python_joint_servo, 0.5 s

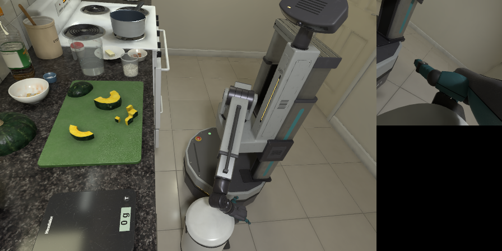R joints -69 66 89 44 -83 -116, 98 489 359, -14 1 -99, -98 13 14, 0, tips 100 56 75, 19 32 102, 6 34 100, -9 33 100, -29 101 98. Torso joints 270. Camera 534 975 1503, -16 -71 -69, -99 12 10
arm.servo_j([-1.200, 1.160, 0.089, 0.768, -1.448, -2.023])
arm.gripper.move(0.000)
arm.move_thumb(0.100, 0.056, 0.075)
arm.move_index(0.019, 0.032, 0.102)
arm.move_middle(0.006, 0.034, 0.100)
arm.move_ring(-0.009, 0.033, 0.100)
arm.move_little(-0.029, 0.101, 0.098)
torso.move(0.270)

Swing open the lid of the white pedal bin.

arm.servo_j([-1.104, 1.285, 0.055, 0.888, -1.538, -2.001])
arm.move_thumb(0.099, 0.056, 0.075)
arm.move_index(0.019, 0.033, 0.102)
arm.move_middle(0.005, 0.034, 0.099)
arm.move_ring(-0.008, 0.031, 0.097)
arm.move_little(-0.028, 0.101, 0.098)
